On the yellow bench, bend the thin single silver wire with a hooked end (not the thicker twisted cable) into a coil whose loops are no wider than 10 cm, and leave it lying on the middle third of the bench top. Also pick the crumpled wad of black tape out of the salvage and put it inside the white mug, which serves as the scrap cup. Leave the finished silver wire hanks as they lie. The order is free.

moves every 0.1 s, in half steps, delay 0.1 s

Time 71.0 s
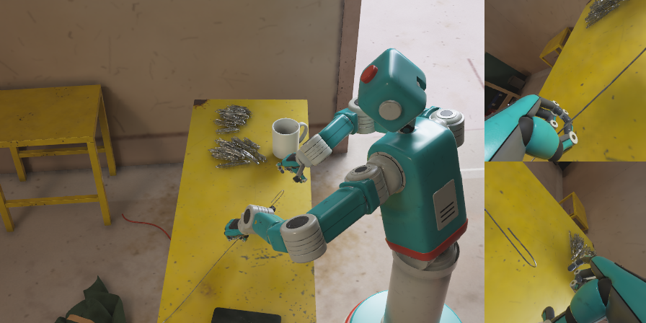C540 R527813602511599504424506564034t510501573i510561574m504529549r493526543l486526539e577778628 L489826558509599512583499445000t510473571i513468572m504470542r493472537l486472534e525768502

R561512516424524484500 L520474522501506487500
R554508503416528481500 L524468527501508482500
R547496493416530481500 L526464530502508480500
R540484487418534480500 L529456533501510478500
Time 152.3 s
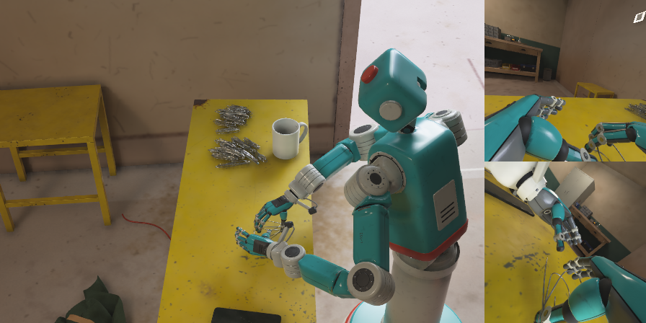C540 R508826565476593472410468471057t510497582i514564582m503564583r491564581l479552572e574795614 L498816554488538592599515507064t510508581i514430582m503430583r492429580l481432568e561793492

R503482501r500497500
R503484501l500504499
R502488499
hold
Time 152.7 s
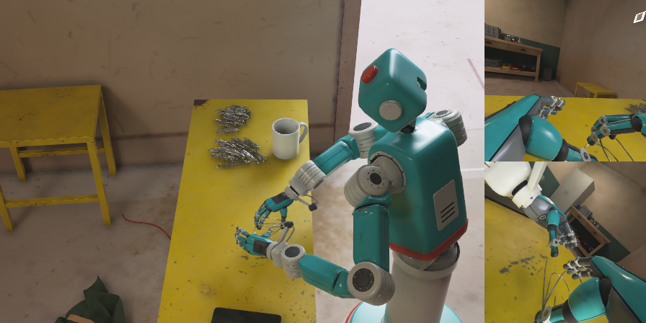C540 R508823565476593471410468471057t510498582i514564582m503564583r491564580l480553572e574794615 L498816554488538592599515507064t510508581i514430582m503430583r492429580l481432568e561793492

hold
Rt501499499r500498500l499504500
hold
Rt501495499i500503500m500503500r500502500l500506499
Rt501494499l501506498
Rt501494498r500502501l501507498
Rt502494498r500501501
Rl501506499
Rt503495499
Rr500499500
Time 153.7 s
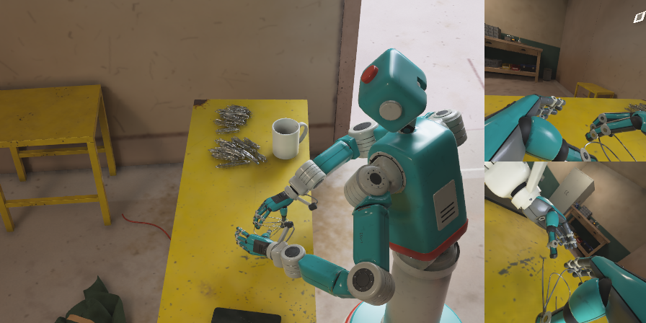C540 R508822565476593471410468471061t509496581i514567582m503567583r492568581l483555571e574794615 L498816554488538592599515507064t510508581i514430582m503430583r492429580l481432568e561793492

Rt504497499
Rt503497499
Rt503497499
Rt502497500l499506499
Rt503498500r499498500
R502498499l499506498 L505498502
R499500498 L506498504
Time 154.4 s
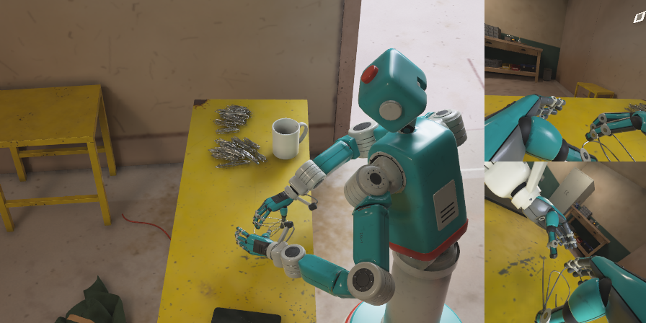C540 R508822565476593471410468471059t510498582i514567582m503567583r492569580l484557572e574794615 L498816554488538592599515507064t510508581i514430582m503430583r492429580l481432568e561793492

R497500497499500503500l499506498 L507498506
R496500495t502498499 L508498508
R496500495499498503500 L510498509
R497500493t502499499 L510498509
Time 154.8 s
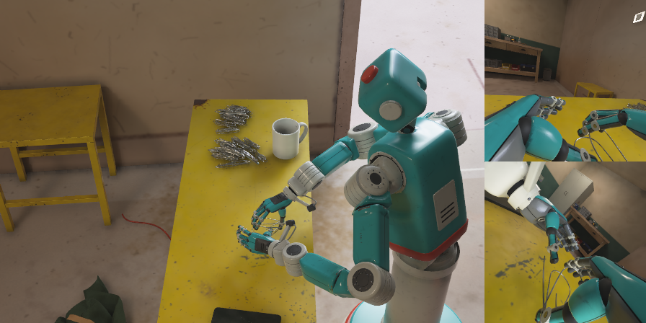C540 R507823564475592471410467471058t511499582i514568582m503568583r492569580l483557571e573794614 L499816556488538592599515507064t510508581i514430582m503430583r492429580l481432568e561793492

R496496484499500503500t502498500r500497501 L508500509
R496492476499500503500m499499500 L508498509
R500488474 L508498508
R508484473499498503500 L508498508
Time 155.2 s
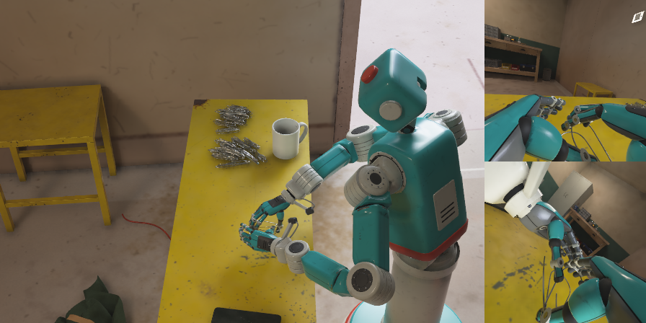C540 R506822560474592470411466470058t510500582i514568582m503568583r492569580l483557571e572794611 L500816558488538592599515507064t510508581i514430582m503430583r492429580l481432568e561793492

R512484471 L507498506
R512486471r500496501 Le490494498
R507492482
Ri500499501
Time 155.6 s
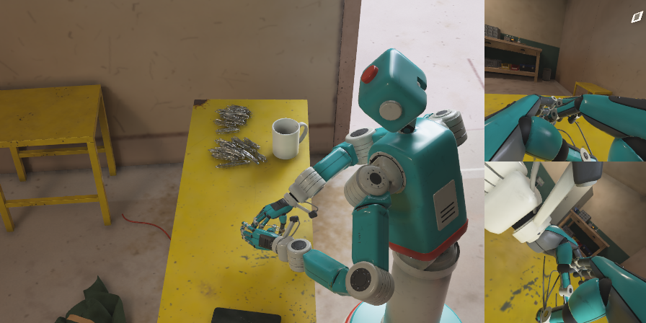C540 R507819555474592470412465470058t510500582i514568582m502568582r491569580l483557571e571794608 L501816559488538592599515507064t510508581i514430582m503430583r492429580l481432568e560793492

R502498499
Ri500498501
Ri500497501m500499501
R504496500501500502500 L502500499
R506492500i500497501r501496500 L503502497
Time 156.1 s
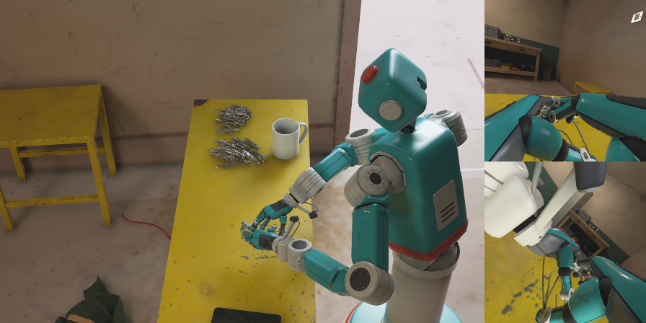C540 R507819554474592470412465470058t510499582i514568583m502567583r492568580l483557571e571794608 L501816559488538592599515507064t510508581i514430582m503430583r492429580l481432568e560793492

R506490500 L503504497
R506490500 L502504495
R506490500 L500504496
R507488501r500498501 L500504496
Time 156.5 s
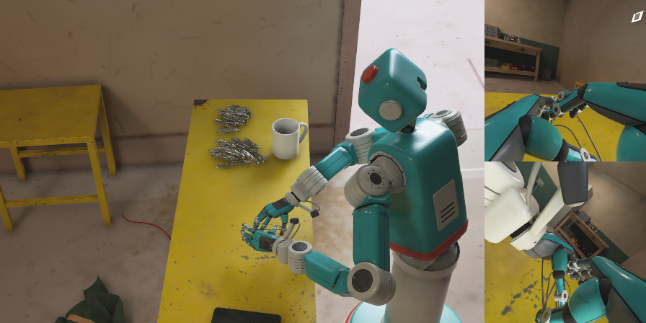C540 R508817554473592470412464470058t510499582i514567583m502567583r492566580l484557571e571793608 L501818558488538592599515507064t511508581i514430582m503430583r492429580l481432568e561794493

R507488501m501500500 L502506495
R507488501m501500499 L502506495
R508484503 Lt497499500
R509482505i499500500m500499499r500499500 Lt496499500
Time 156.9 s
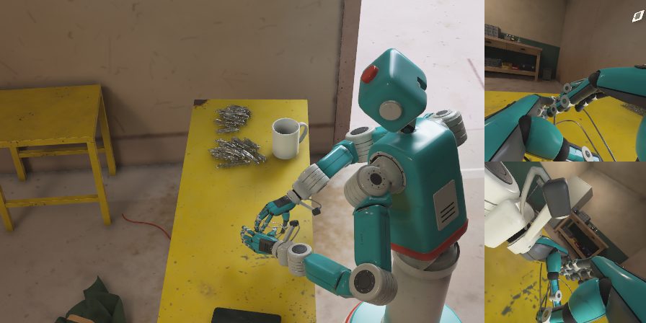C540 R509816554473592470412464470057t510500582i514566583m503568583r492567581l484557571e571793609 L501819557488538592599515507064t513508581i514430582m503430583r492429580l481432568e562795493

R508482503 Lt494499500
Ri499501500l498506498 L502500499
Ri500501500
Rl497506498
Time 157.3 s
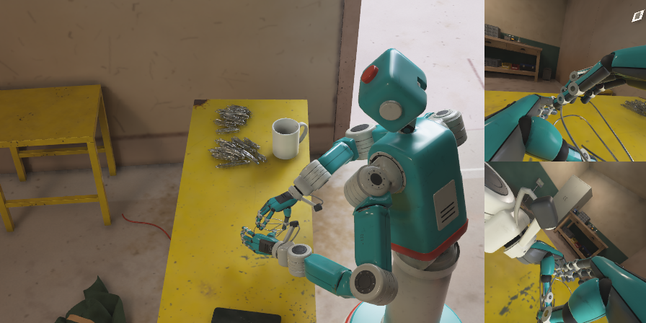C540 R510813555473591470412464470057t510500582i514566583m503568582r492567580l484557571e571792611 L501819557488538592599515507064t509508581i514430582m503430583r492429580l481432568e562795493

Rr500499501 L502498499
Rm500498500l497505499
R503496501i500501500
R505492502l497504499
R506490504r501498500l497504500 Lt499499500
R506488504e497488508
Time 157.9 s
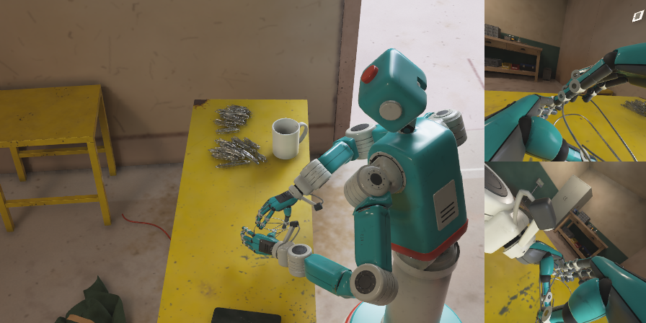C540 R510813555473592470412464470057t510500582i514568583m502568582r491568581l484557571e571792611 L501819557488538592599515507064t509508581i514430582m503430583r492429580l481432568e563795493

R506486504m501497500l497503500e497484508
R506486504e499488507 Lt499499500
R505488502e498492505
Rm500498501l497504499
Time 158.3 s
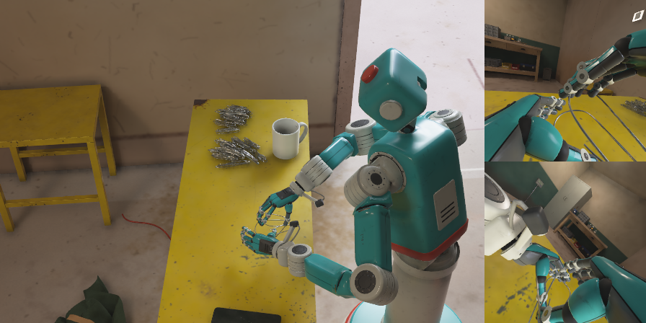C540 R511811556473592470412464470057t511500582i514568583m503567582r492567581l484557571e571790612 L501819557488538592599515507064t510507581i514430582m503430583r492429580l481432568e563795493

Rr501500500 Lt499499500
hold
Lt499498500
Rl498504499
Rm500497500 Lt498498500
Rr500500499l498505499
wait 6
Rr500500501
Rm500497501
Rl498505498
hold
Rl498506498
hold
Rr501499500l497505499
Rm500496500
hold
hold
Rl497504500
hold
Rm500497500
Rt500505501i500495500m500492499r500493500l494496501
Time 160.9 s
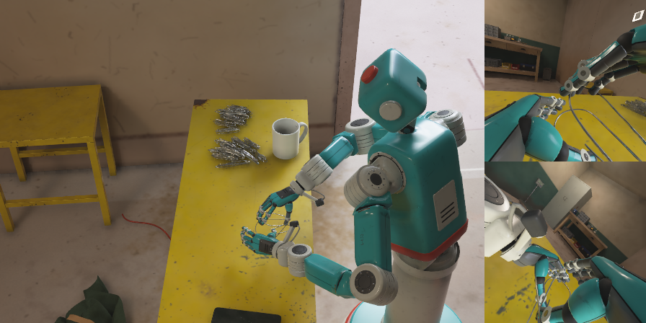C540 R511810556473592470412464470058t511500582i514568583m503567583r492568580l484557571e571789613 L501819557488538592599515507064t510505581i514430582m503430583r492429580l481432568e562795493

Rt500506501i500489500m500488500r500488500l497496501
Rt499505500i500489500m500488500r500488500l498498501
Ri500490499m500495500r500490500l499501500
R503498501t499501499i500496500m500495500r500495500 Lt500501500
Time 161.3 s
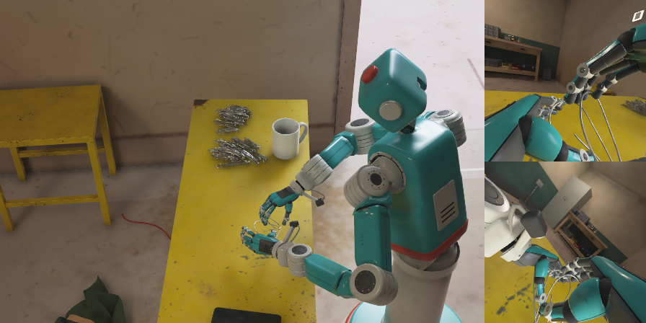C540 R511810556473592470412464470042t510505583i514557583m503556583r492557580l482553572e571789613 L501819557488538592599515507064t509504581i514430582m503430583r492429580l481432568e562795493

Rt500503500i500496500m500496500r500497500 Lt501503500
Rt500504500 Lt501503500
Rt501511499i500494499r500494500l500496500
Rt502526493i500486497m500494498r500494500l500495500
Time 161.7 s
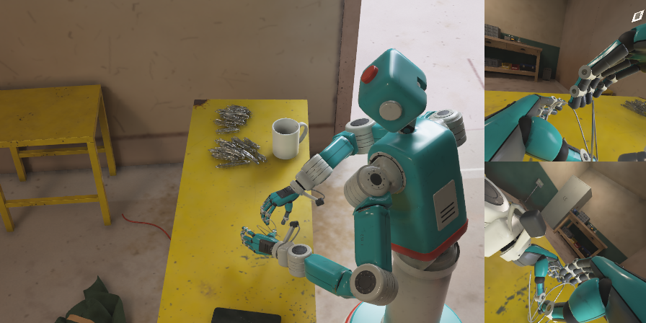C540 R511810556473592470412464470034t510508582i514552583m503552583r492553580l482553572e571789613 L501819557488538592599515507064t509507581i514430582m503430583r492429580l481432568e563796493

Rt500507499i500495499m500497499r500493500l500494500
Rt499493501i500505501m500501500r500503500l500503500
hold
hold
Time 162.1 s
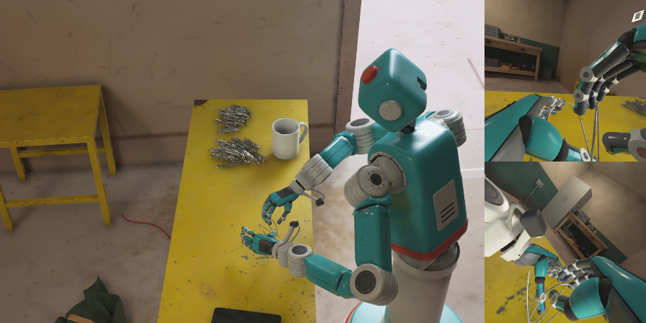C540 R511810556473592470412464470023t510516581i514548582m503550582r492549580l482550572e571789613 L501819557488538592599515507064t510507581i514430582m503430583r492429580l481432568e563796493

hold
hold
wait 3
R507486506
R511474515e501478519
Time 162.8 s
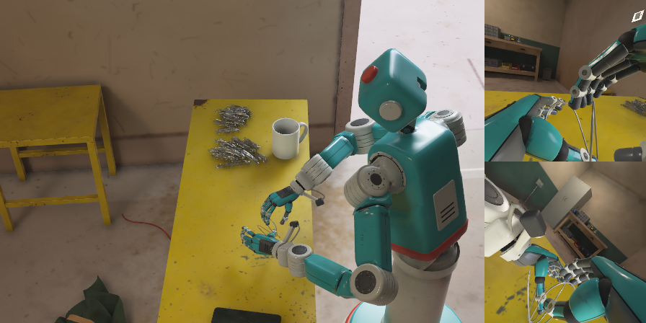C540 R511810556473592470412464470032t509510582i514552583m503552582r491552580l482553572e571789613 L501819557488538592599515507064t510507581i514430582m503430583r492429580l481432568e563796493

R515464524502502499500e502462530
R520460531504502498500e502448536
R527458543508506494500e510442544 L501498497496500500500
R534460555516508491500e517440545 L500498496489502500500
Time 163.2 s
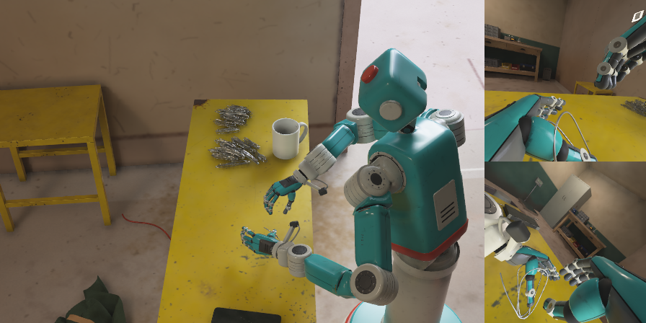C540 R513804561473592471411465470032t509510582i514552583m503552582r491552580l482553572e571782619 L501819557488538592599515507064t510507581i514430582m503430583r492429580l481432568e563796493

R537462562521510487500e522428543 L500498494485506500500
R537464562522510484500e524428536 L499498492482506499500
R533468558519510488500e525442528 L498496490478508499500
R529474548515508489500e522462521 L496494491473508498500
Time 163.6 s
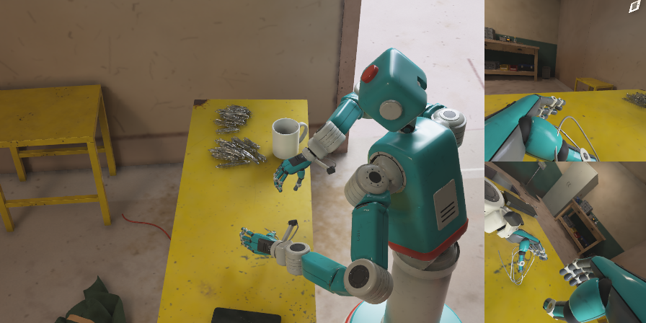C540 R520796573480597485407476472032t509510582i514552583m503552582r492552580l482553572e575768627 L501819555491547588599515502064t510507581i514430582m503430583r492429580l481432568e558789490

R523480538514506492500 L495492493471510499500
R518484527510504493500 L495490493471510499500
R511490515 L495486493471510499500
L496486495471508499500
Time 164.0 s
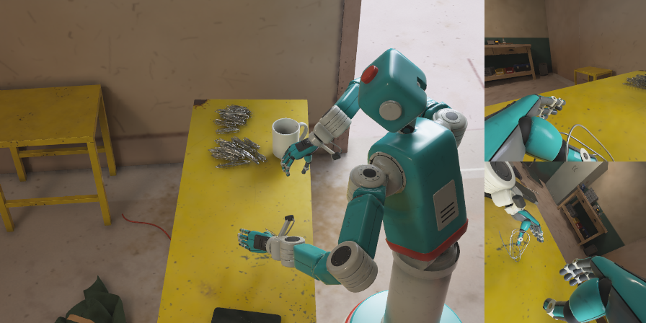C540 R525792582485599495404485475032t509510582i514552583m503552582r492552580l482553572e580761631 L499818553497563577599513493064t510507581i514430582m503430583r492429580l481432568e548773489

R503498501502500499500 L495484498473510498500e453426527
L495482498473510498500e459426531
L495480498471510499500e464430537
L495478498471510499500e470430541
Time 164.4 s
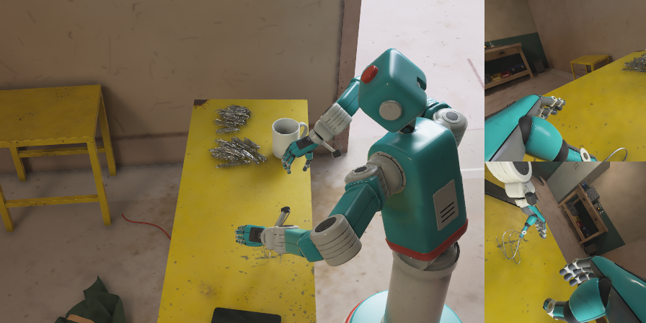C540 R525791583486599497404486475032t509510582i514552583m503552582r492552580l482553572e580760631 L498815552503578563598509484064t510507581i514430582m503430583r492429580l481432568e539758493

L494476500471510499500e473430548
L494474500473508498500e478432555
L494474502476508499500e484440555
L494476502478508500500e489452550
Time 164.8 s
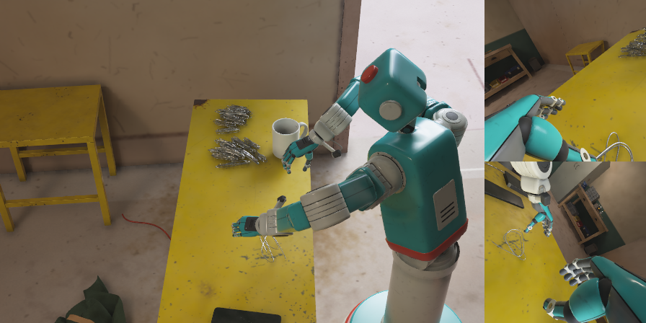C540 R525791583486599497404486475032t509510582i514552583m503552582r491552580l482553572e580760631 L496811552508589546597504476064t510507581i514430582m503430583r492429580l481432568e534743503

L496480502483506501500e491464541
L498486501488504498500e494474533
L500492500
L502496499498502501500
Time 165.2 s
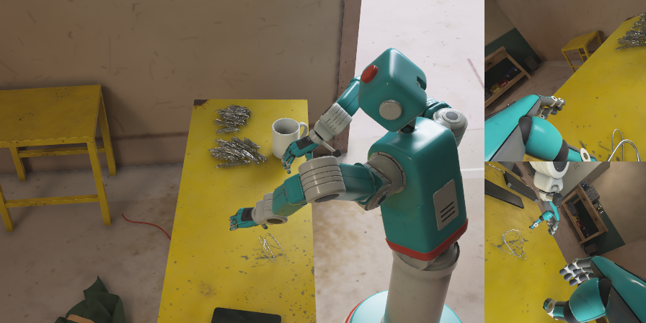C540 R525791583486599497404486475032t509510582i514552583m503552582r492552580l482553572e580761631 L495807552511594533596499471064t510507581i514430582m503430583r492429580l481432568e533734512

hold
hold
hold
R497506497499500503500t500506500i500495500m500496500r500495500l500495500 L507500495498506501500
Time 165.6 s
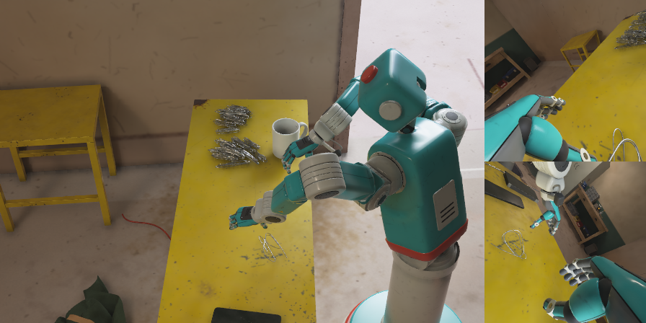C540 R525791583486599497404486475032t509510582i514552583m503552582r491552580l482553572e580760631 L495807552510594533596500470064t510507581i514430582m503430583r492429580l481432568e534734512

R491512495 L511500489497512503500
R483518492500502504500i500495500m500496500r500495500 L512500482496518506500
R476524490498502505500t500505500i500494500m500496500r500494500l500495500 L515502479494522507500
R470528486499502507500t500505500i500494500m500496500r500494500l500495500 L519502473491528508500
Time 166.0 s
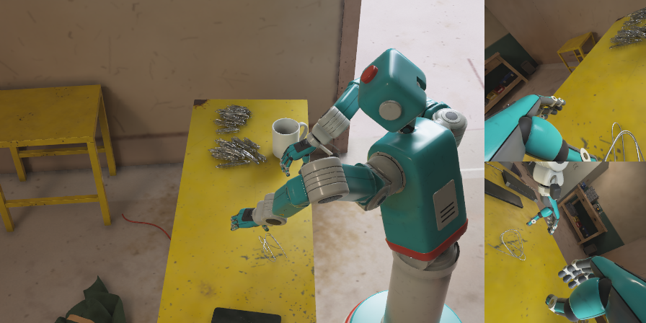C540 R523793582485599496404484476023t509515582i514547583m503548582r492547580l482549572e579762630 L497808550511595530593501463064t510507581i514430582m503430583r492429580l481432568e535735509

R468532485499504509500i500494500m500496500r500494500l500495500 L522502469491534508500
R467536484498504510500t500504500i500494500m500496500r500494500l500495500 L523504466491536508500
R465536484498502510500t500505500i500494500m500496500r500494500l500495500 L525504466489536511500e533540456
R463534485498502510500i500494500m500496500r500494500l500495500 L525504466489534511500
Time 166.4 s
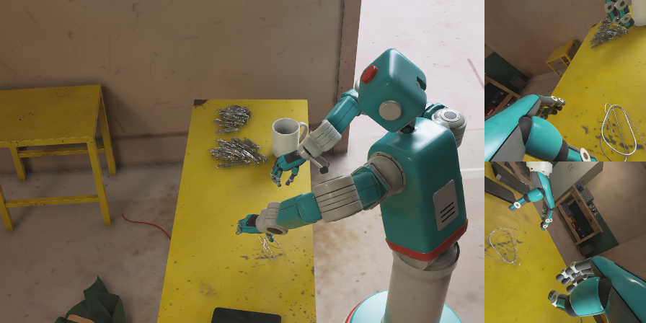C540 R516800579479598495405479478012t510520582i514540583m503544582r491540581l482543572e574768626 L500809544511597522582503443064t510507581i514430582m503430583r492429580l481432568e542740500

R465534484499502509500t500505500i500494499m500496500r500494500l500495500e483542470 L523504466489534509500
R465536484499504507500t500505500i500495499m500496500l500495500e487552469 L523504466491536508500
R466536486497504508500t500505500m500496500l500495500 L523504466491536508500
R466534486498502510500t500505500m500495500 L525504468491536510500
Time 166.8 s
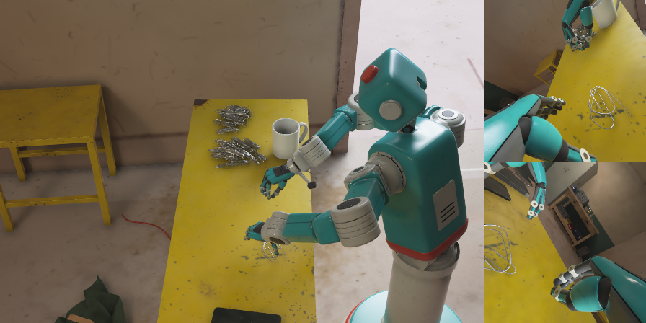C540 R507808576474596495406473480001t510525582i514533583m503539582r491534581l482537572e571776620 L505810537508599512565504424064t510507581i514430582m503430583r492429580l481432568e550748492

R466534486499502509500m500495500 L525504468491536510500
R472538486499502507500i500499500m500498500e494544461 L524506468491534508500
R480542484498502505500t501508497i499495498m500500499 L521512472491532508500
R491546484t501505499i500497499m500500499 L516532482492524508500e495512498
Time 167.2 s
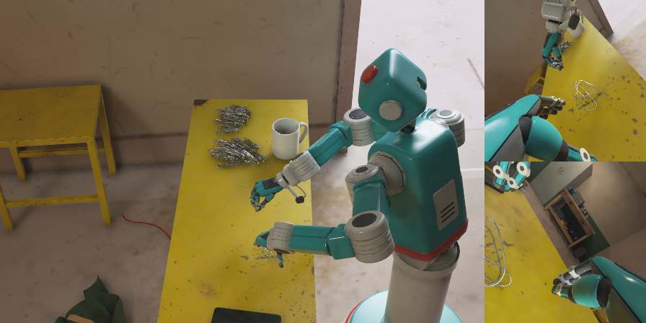C540 R500816573468595494407468482000t509528583i514534583m503534583r491533581l482534572e569784613 L510811530503600504543502410064t510507581i514430582m503430583r492429580l481432568e557754489

R498546486499500503500t501508497i499495498m500498499 L509552492495516504500e476516499
R502542488m500498500e509538475 L504564500
R505538491t501505498i499497499 L500566506
R507530491t502506498i500495499 L500556506
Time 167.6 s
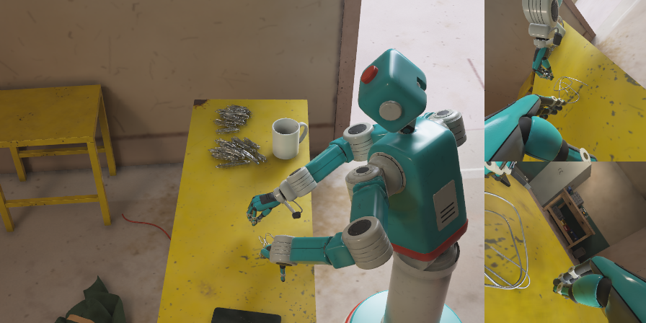C540 R498826570467594493408466482000t509530582i514534583m502534582r491533581l482533572e570791607 L511821528500600500531500405064t510507581i514430582m503430583r492429580l481432568e554758489

R506522493 L500540504
L501522502
R504502498
Rt502506498
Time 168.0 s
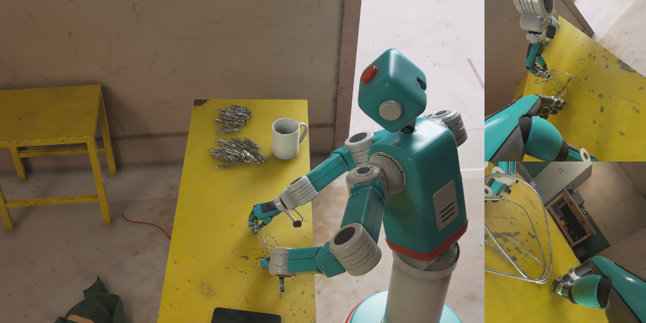C540 R499831568467594493408466482000t509529582i514532582m502534583r491533581l482533572e571795605 L511830529500600500531500405064t510507581i514430582m503430583r492429580l481432568e549762489

Ri499498499
R503498501
hold
Rt502507498i500497499
R503498501i500497499
Ri500498499
R503498501t501506498
R503498501
Rt501505498
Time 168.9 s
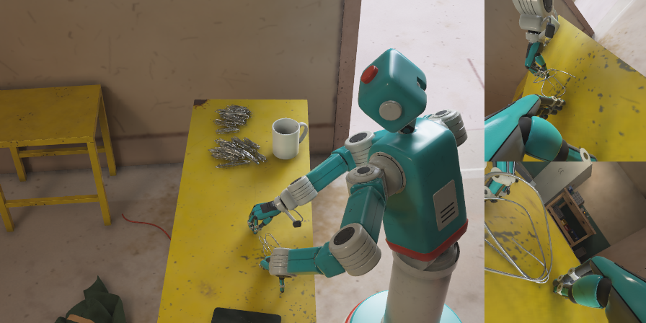C540 R499831569467594493408466482000t508529582i514531582m502534583r491533581l482533572e571795605 L511830529500600500531500405064t510507581i514430582m503430583r492429580l481432568e549762489

hold
hold
Rt502506498
hold
hold
hold
hold
hold
Rt501506498i500499499
hold
hold
Rt501505498
hold
hold
hold
hold
hold
hold
hold
hold
hold
hold
hold
hold
Rt501506498
hold
hold
hold
hold
hold
hold
hold
Rt502506498
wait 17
R504498498t501505498 L502498504
R507498495 L499498509
R508498494 L498498512
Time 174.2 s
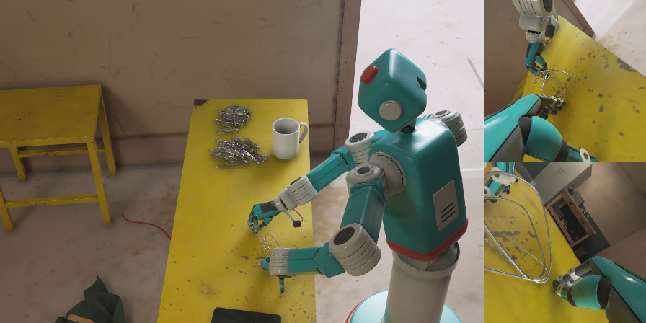C540 R499831569467594493408466482000t508529582i514532582m502534583r491533581l482533572e571795605 L511830529500600500531500405064t510507581i514430582m503430583r492429580l481432568e549762489

R508500494 L498498512
R508500492t501506498 L498498510
R506498493 L498498510
R505498496 L498500512
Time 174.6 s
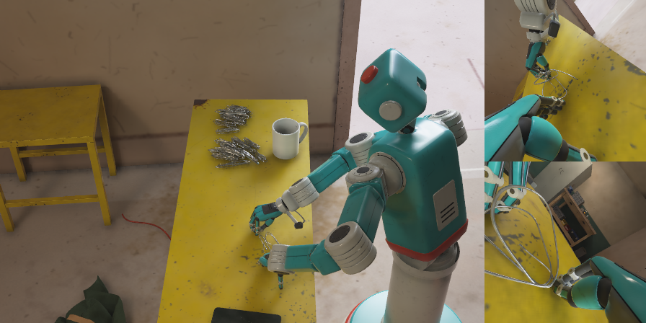C540 R500831567467594493408466483000t508529582i514532582m502534583r491533581l482533572e571795605 L510830531500600500531500405064t510507581i514430582m503430583r492429580l481432568e547762490

Ri500497498r500499500l500499500 L498500512
Rt503513496i499494497m500497499r500496500l500497500 L499498509
Rt504519492i498490495m501495497 L500498506
Rt504520492 L500498506
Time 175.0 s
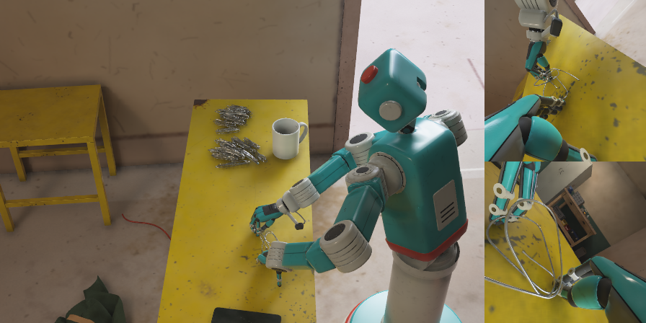C540 R500831567467594493408466482000t508529582i515530582m502534583r491532581l482533572e571795605 L510831533501600500531500405064t510507581i514431582m503431583r492429580l481432568e545761490

L500498506
L500498504
hold
hold
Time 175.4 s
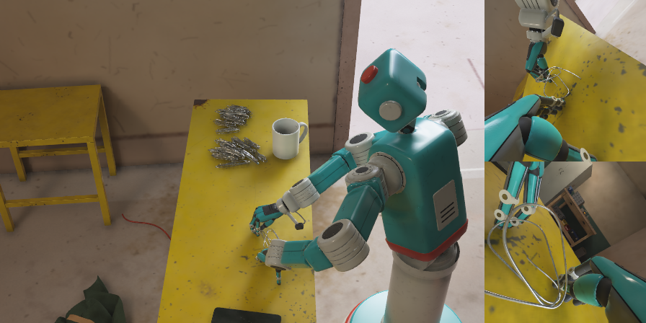C540 R500831567467594493408466482000t508534581i514530582m503535583r491529581l482531572e571795605 L509830535500600500531500405064t510507581i514431582m503430583r492429580l481432568e544761491

Rt502507497i499496498m499496498r500504500l500503500
hold
Rt502501500i499499500m500497499
Rt502500500m501498499r500501500
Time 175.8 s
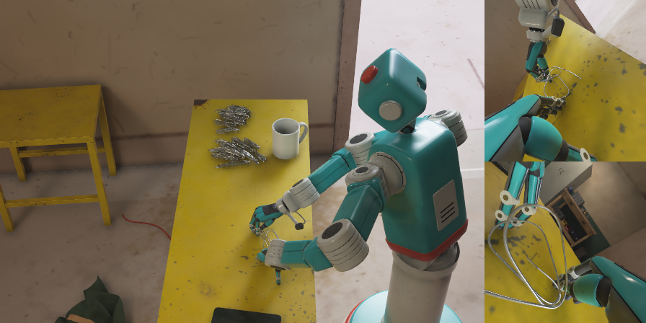C540 R500831567467594493408466482000t508533581i514531582m502535583r491532581l482533572e571795605 L509830535500600500531500405064t510507581i514431582m503430583r492429580l481432568e544761491

Rt502500499i501500500m500498499
Rt502500499m500498499
Rt503510496i500494497m500496498r500496500l500497500
Rt503517493i499491496m501494497
